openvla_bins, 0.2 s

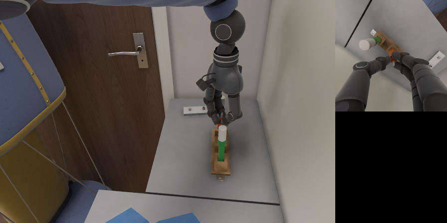R 159 20 699, 9 80 60, -46 -49 74, 1, tips 0 -11 176, 15 10 177, -15 16 178. Camera 590, -9 -79 -60

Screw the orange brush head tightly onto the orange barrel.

126 129 128 137 189 173 0 128 128 128 128 128 128 128 128 128
